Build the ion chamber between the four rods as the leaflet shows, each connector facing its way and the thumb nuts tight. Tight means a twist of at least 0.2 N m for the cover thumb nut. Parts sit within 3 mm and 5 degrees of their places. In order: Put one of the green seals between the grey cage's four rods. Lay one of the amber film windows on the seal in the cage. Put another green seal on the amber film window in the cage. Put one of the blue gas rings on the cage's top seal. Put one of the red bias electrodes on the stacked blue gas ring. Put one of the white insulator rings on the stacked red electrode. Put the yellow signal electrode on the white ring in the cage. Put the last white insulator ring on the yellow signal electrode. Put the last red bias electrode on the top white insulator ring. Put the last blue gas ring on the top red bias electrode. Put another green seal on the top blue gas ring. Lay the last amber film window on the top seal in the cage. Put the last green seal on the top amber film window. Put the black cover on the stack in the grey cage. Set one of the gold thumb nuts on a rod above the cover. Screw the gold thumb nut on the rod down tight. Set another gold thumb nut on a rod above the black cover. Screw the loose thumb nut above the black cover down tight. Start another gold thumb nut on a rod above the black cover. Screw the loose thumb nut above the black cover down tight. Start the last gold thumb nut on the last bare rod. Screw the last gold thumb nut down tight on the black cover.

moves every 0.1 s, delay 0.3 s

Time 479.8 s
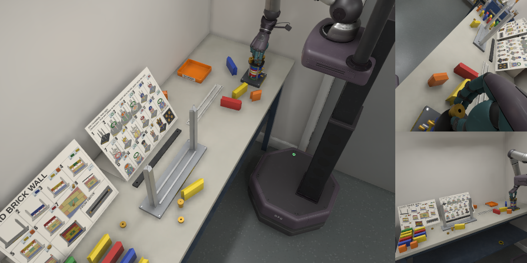C550 R578778603499600499459498409016t514532624i523563625m507562625r490543555l478542550e575646600

hold
hold
hold
R501500500
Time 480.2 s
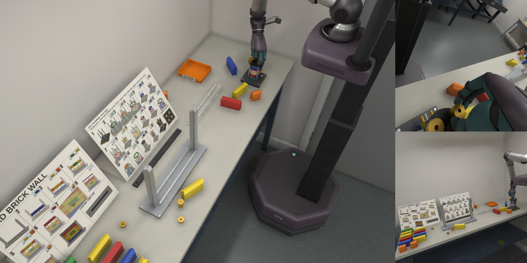C550 R578778603500600498510498400016t515532624i523564625m507562625r490543555l478542550e567649591

hold
hold
hold
R501501500
R501502500500502500500
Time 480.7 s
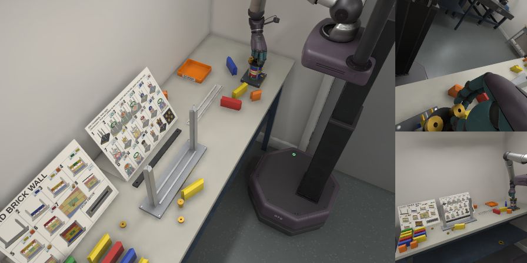C550 R578778603500600498514498401016t515532624i523564625m507562625r490543555l478542550e567649591

R501501500500509500500
R502501500500519500500
R502500500500534500500
R502500500500547500500e524489527
R502499500500556500500
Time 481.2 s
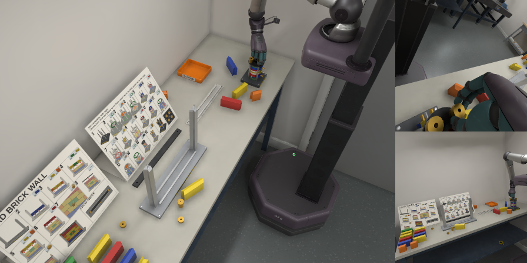C550 R577779603500600498510498401016t515532624i523564625m507562625r490543555l478542550e567650591

R502499500500560500500
R502499500500561500500
R502500500500562500500
R502500499500562500500
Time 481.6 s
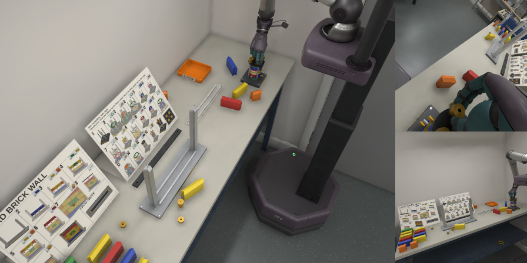C550 R578779603499600499463499407016t515532624i523564625m507562625r490543555l478542550e573647598

R502499499500562500500
R502499499500562500500
R501499498500561501500
R501500498500561500500
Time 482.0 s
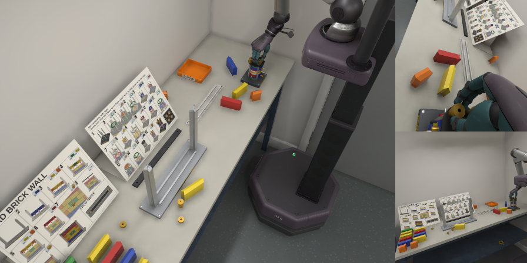C550 R578779603499600499414499450016t515532624i523564625m507562625r490543555l478542550e583643606

R501500498500561500500i499490497m499491496
R501500499501562500500
R501500499501562500500
R501500499501562500500
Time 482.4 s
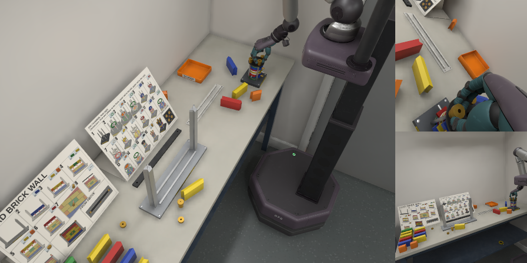C550 R578779603498600499401498513016t514531624i523563625m507562625r490543555l478542550e589642610

R501500499501561499500
R500500499501561499500
R500500499501561499500
R500500499501562500500
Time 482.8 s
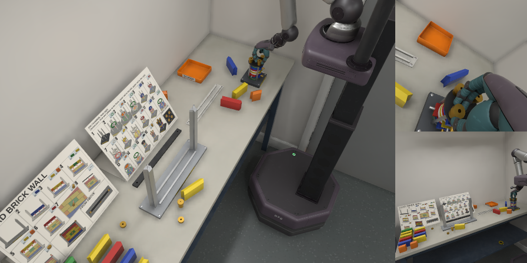C550 R578779603498600500430499571016t514531624i524563625m507561625r490543555l478542550e584645608

R500500499501562500500
R499500499501562500500
R499500499500562500500e501501502
R499500500500562500500t505522492
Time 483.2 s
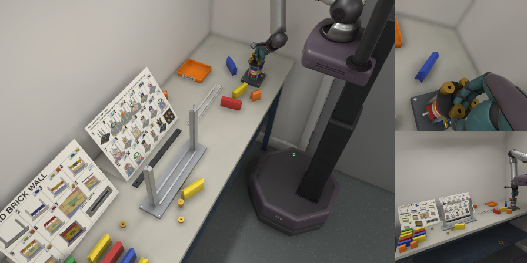C550 R578779602500600501488499599016t515531624i524563625m507561625r490543555l478542550e578645602

R499500500499562501500
R499500501500562500500
R499500501500562500500
R499500501500562500500
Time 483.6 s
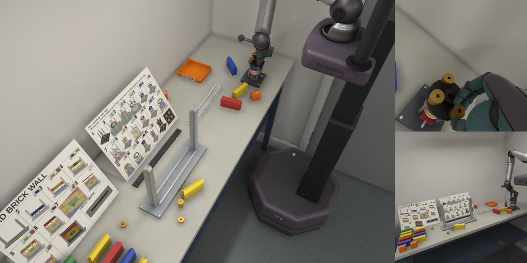C550 R578779602500600502551498586016t515532624i524563625m507561625r490543555l478542550e577645601

R499500502499561500500
R500500502499553500500
R500500502499542500500t503517495i499492498m499494497
R500500502500527500500t501506498i499497499m500498499
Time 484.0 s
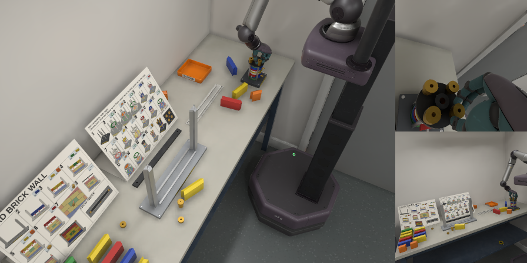C550 R578779602501600501593498536016t516532624i524563625m507561625r490543555l478542550e582648608

Rt500499500i500501500m500501500
Rt500497500i500503500m500503500
Rt501495500i500505500m500504500
R501500500500501500500t501493500i500506500m500506500r500498504l500499504
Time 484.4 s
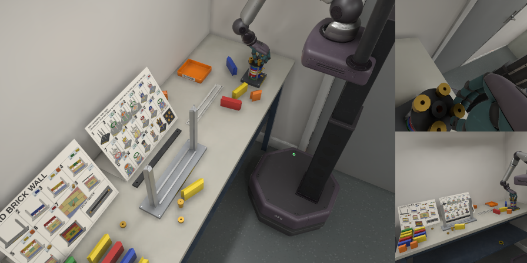C550 R577779602501600500600499493018t515531624i524564625m506563625r490543555l478542550e589651614

R501500500t500495500i500503500m500505500r500499503l500499503
Rt499498500i500500501m500503500r500498506l501498505
Ri500499500l501499502
Ri500499500r500500502
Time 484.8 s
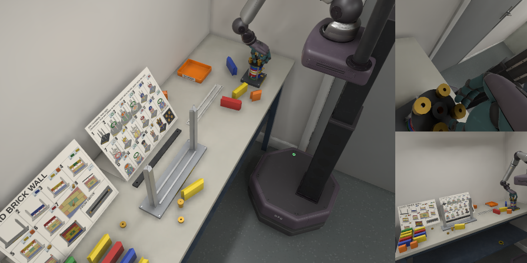C550 R577779603502600500599498490030t516525624i524570625m506568625r490542558l478541553e590652615

Rm500499500r500500502l500500502
Rr500500502
hold
Rr500500502l501500502
Rr500500502
R501498499500498500500
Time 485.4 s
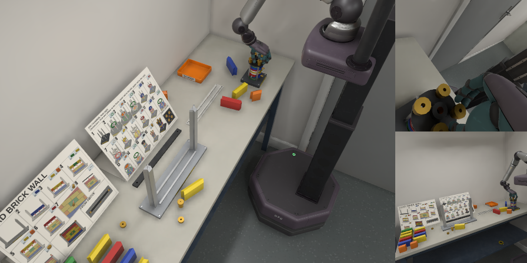C550 R577779603502600500599498490031t515524624i524569625m506569625r490541563l478539557e590652615

R501493499500491501500r500499501l500500501
R502488499500481502500
R502488499500461502500
R502490499500442501500
R501494499500428500500e476480472
R501496499500422500500
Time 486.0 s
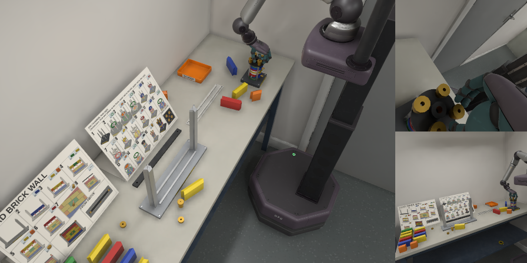C550 R577778603501600500600499497031t515524624i524569625m506569625r490540566l479539559e589650614

R501497499500420500500
R501498498500421500500
R502499497500422500500e489493485
R502499497500424500500
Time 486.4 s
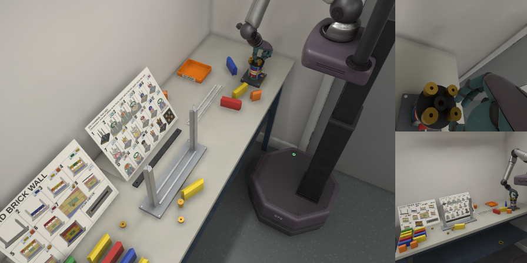C550 R578776603500600500580500560031t515524624i524569625m506569625r490540566l479539560e583643607

R502500497500426500500e508502509
R502500497500427500500
R502500497500428501500
R503500497499429501500
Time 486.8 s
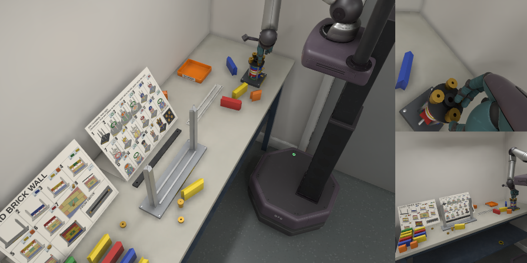C550 R578775603500600500509500600031t515524624i524569625m506569625r490540566l479539560e579640601

R503499497499430501500
R503499498500431501500
R504499499500432501500
R504500501500433500500
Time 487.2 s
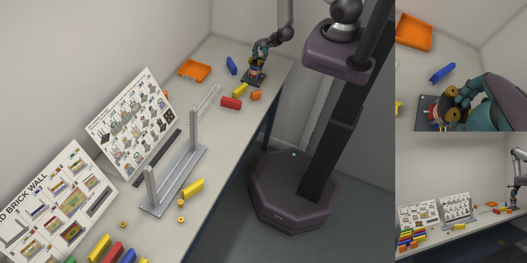C550 R577775603500600500437500578031t515524624i524569625m506569625r490540566l479539560e584640606

R505500503501433500500e507494502
R505500503501432500500e489499492
R504500502501429499500e473505483
R503501502500425499500
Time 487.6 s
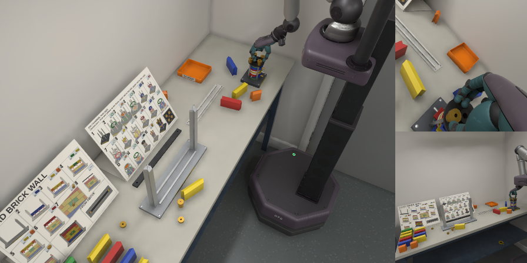C550 R577775602499600500401499516031t515524624i524569625m506569625r490540566l479539560e594637612

R503500502500421498500
R503500502500419498500
R503500502500418498500
R502500501500418498500
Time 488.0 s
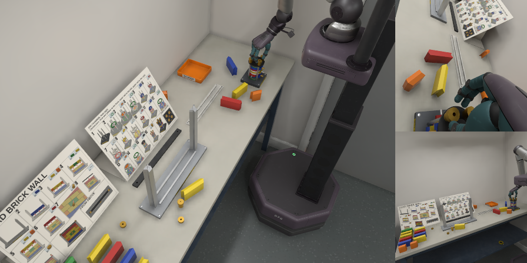C550 R577775603498600501417499445031t515524624i524569625m506569625r490540566l479539560e589638608

R501502501500427498500
R500505501500443499500
R499506501500462499500
hold
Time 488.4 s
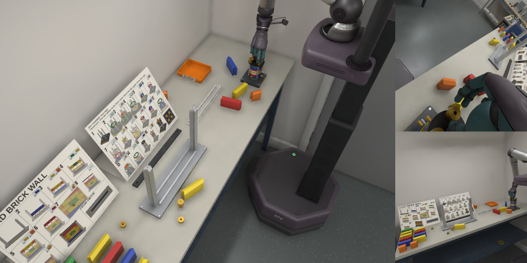C550 R578775603499600500488500401031t515524624i524569625m506569625r490540566l479539560e575642598

hold
hold
R501500500
hold
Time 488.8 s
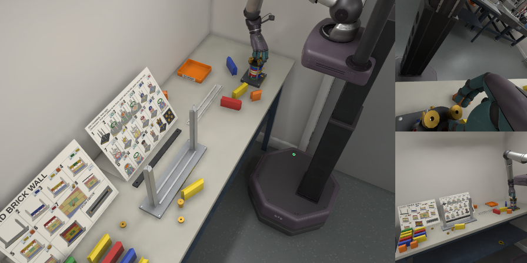C550 R578777603500600500538500408031t515524624i524569625m506569625r490540566l479539560e567646589

Rt500501500i500499500m500499500
R502501500t500504500
R502504501t501510498i499495499m500496499r500501498l500500498
R503504501t500505500i500495500m500495500r500501500l501500500
Rt500503500r500500501
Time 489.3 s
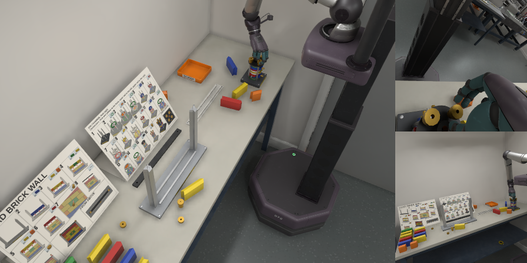C550 R577777603500600500541500409030t515524624i524569625m506568625r490540566l479539560e566647589

Rt500496501i500497501m500501501l500500501
Ri500495500m500502500
R501501500i500494500
Rt500507499i500497499m500496499r500500499
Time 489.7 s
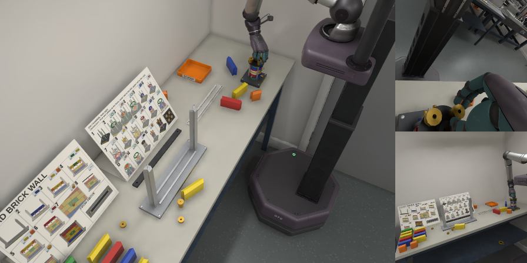C550 R578778603500600500541500409020t515530624i524564625m506565625r490540566l479539559e566648589

Rt501516496i499494497m500492497r500500497l501500498
Rt502522493i498491496m499489496l501500497
Rt501516495m499492497r500500497
Rt500511497i498493498m500493498r500500497l501500497
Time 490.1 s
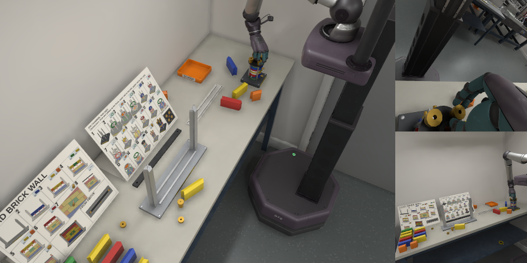C550 R578778603500600500540500409019t515530624i524562626m506565625r490540566l478539559e566648589

R501499500500505500500t500512496r500500497e505497506
R501499500500514500500t501515495i499491497m500492497r500500497l500500498
R501499500500528500500t501517494m499491496r500500497l500500498
R501499500500542501500t501511497i499493498m499493498l500500498
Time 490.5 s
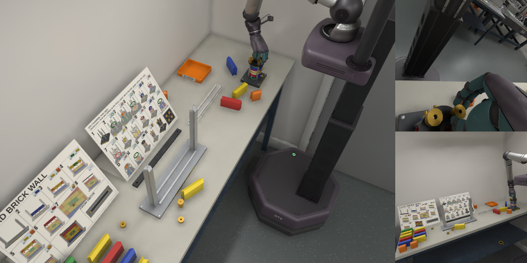C550 R578778603500600500540500409016t516532624i523562625m506564625r490540562l479539556e566648589

R501499499500553501500r500501498l500501498
R501499499500558501500r500501498
R501499500500560500500t501512496m500493497l500501499e535488533
R501500500500561500500
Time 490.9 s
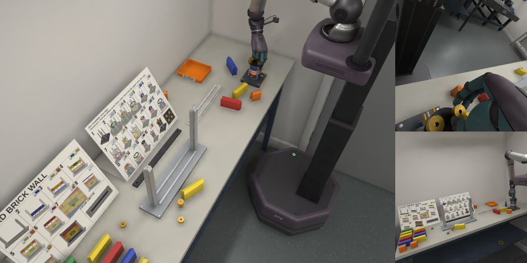C550 R578778603500600500511500401016t515532624i524561625m506564625r490540559l479540553e570647594

R501500500500562500500r500501499l500501499
R501499500500562501500t501514495m500492497
R501499500500562501500t500513496m500493498r499502499
R501499500500561500500t500515495i498492497m500492497
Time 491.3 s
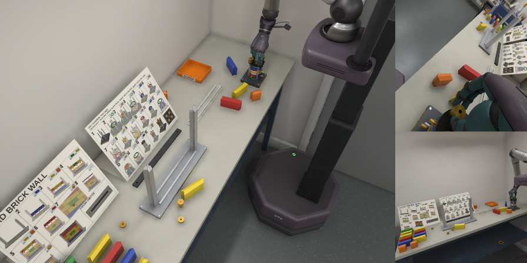C550 R578779603500600500450500414016t515532624i524561625m506564625r490541557l478541552e580643604

R501499500500561500500t500517494i498491497
R501499500500561500500t501518494m499491496e511502508
R501499500500561500500
R501500500501562500500
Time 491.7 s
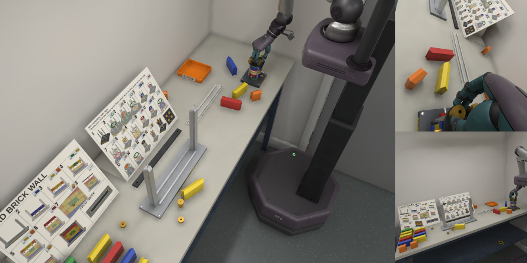C550 R578779602500600500407499463016t516531624i524561625m507563625r490542556l478542551e592640612

R501500501501562499500
R502500501501562499500
R502500501501561499500
R502499501501561499500
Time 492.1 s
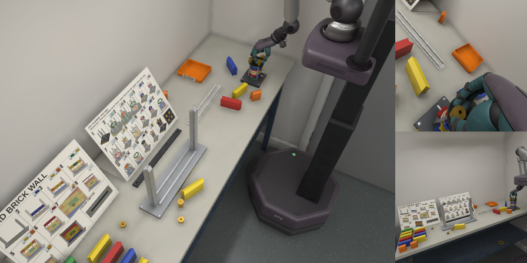C550 R578778602499600499404499527016t515531624i523560625m506563624r490543556l478542551e594641614

R502499501501561499500
R502500501501562499500t500519493
R502500500501562499500e482503484
R502500500501562499500
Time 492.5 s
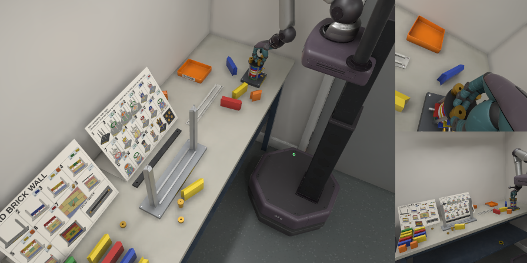C550 R577779602499600499440500580016t515531624i523560625m506563624r490543556l478542551e587644610

R502499500500562500500
R502499500500562500500e501503502
R502500500500562500500
R503500500499562499500
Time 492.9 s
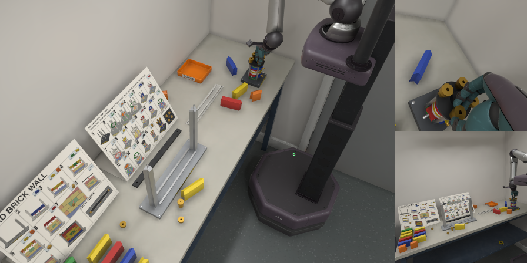C550 R577779603500600500502500600016t515531624i523560625m506563624r490543556l478542551e581645605

R502500500499562500500
R502500500499562500500
R502500500499562500500e524515525
R502500500499562500500
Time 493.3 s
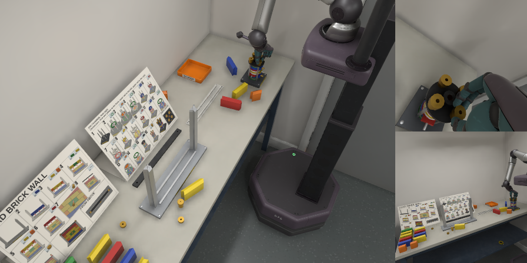C550 R577779603499600501563500578016t514531624i523560625m506563624r490543556l478542551e581646606

R502500499499556500500t502519494i499493498
R502500499499547500500t502518494i499494498
R501499499499533500500t501509498i500497499m500496499
Rt500499500i499500500m500501500
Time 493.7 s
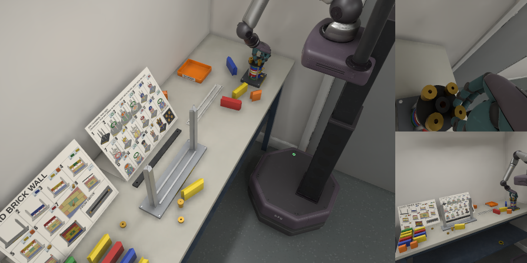C550 R577779603499600501597500523016t514531624i523560625m506563624r490543556l478542551e588650613

Rt500498500i500502500m500502500
R501500499500503500500t500496500i500504500m500504500
Rt500496500i500504500m500504500
Rm500502500
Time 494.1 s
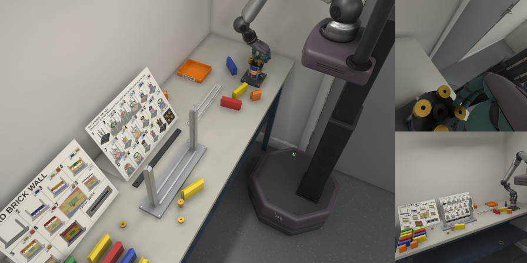C550 R578779603500600500599500488019t514530624i523561625m506564625r490543556l478542551e594653618

Ri500504500r500498502l500499502
Rt501499500m500501500r500498506l500499503
Ri500503500r500500505l501497504
Rr500500503l501499505
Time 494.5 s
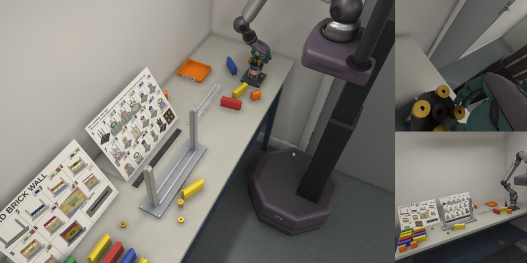C550 R578779603500600500599500486027t514526624i523565625m506568625r490542556l478542551e595653618

Rr500500502
Rr500500502l500501503
Rr500500502l500500502
Rr500500502
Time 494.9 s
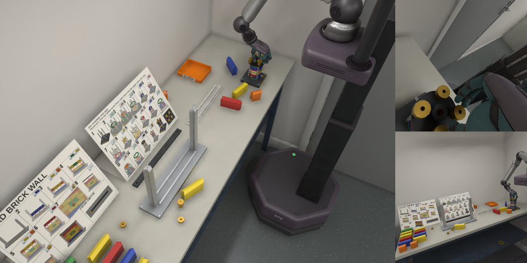C550 R578779603500600500599500486029t515525624i523569625m506569625r490541562l479539557e595653618

Rr500500502
R500497499
R500494498r500499501
R501491498r500499501
R501489498
R501491499
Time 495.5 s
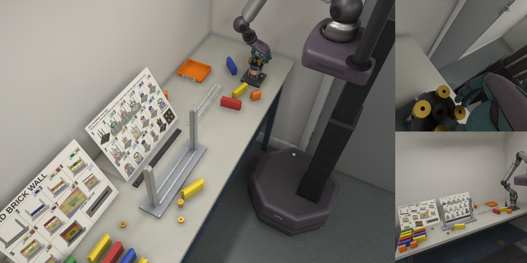C550 R577778603500600500599500486029t515525624i523569625m506569625r490541565l478539559e595653618

hold
R501497500
hold
hold
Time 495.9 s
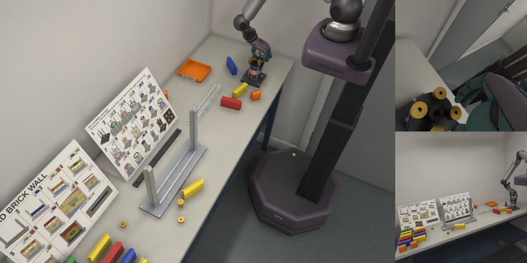C550 R577776603500600500599500486029t515525624i523569625m506569625r490540566l478539559e595651618

hold
R501499499e493494494
Re480486482
Re469479471
Re462478463
Re462479460
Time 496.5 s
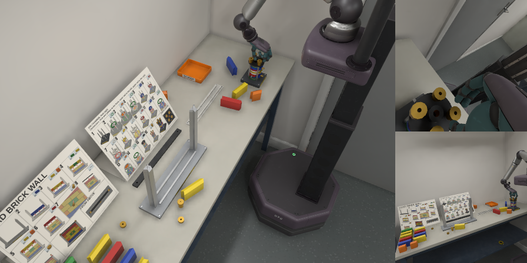C550 R578775603500600500599500486029t515525624i523569625m506569625r490540566l478539559e595650618

Re462482457
Re464486457
Re465490455
Re469494458
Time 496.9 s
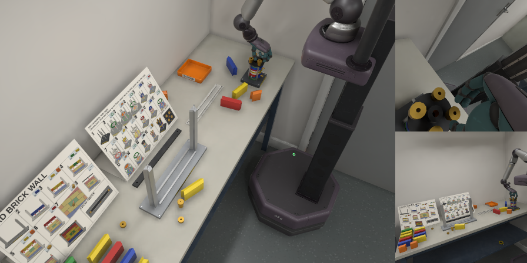C550 R578775602500600500599500486029t515525624i523569625m506569625r490540566l478539559e585644608

R500499501
hold
hold
hold
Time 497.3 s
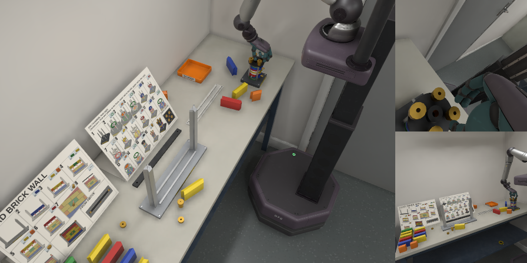C550 R578775603500600500599500486029t515525624i523569625m506569625r490540566l478539559e574640595

hold
hold
R501500499500491500500e499500499
R502500499500480500500e501499500
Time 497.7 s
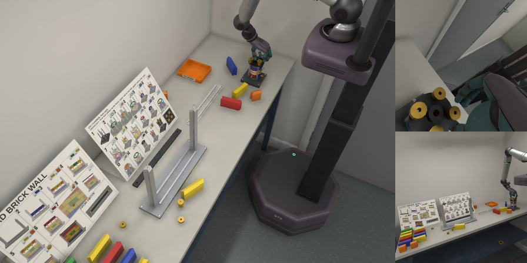C550 R577775603500600500599500486029t515525624i523569625m506569625r490540566l478539559e571639591

R502500499500460500500
R502500500500442500500
R500499499501429500500
R500499498501424500500
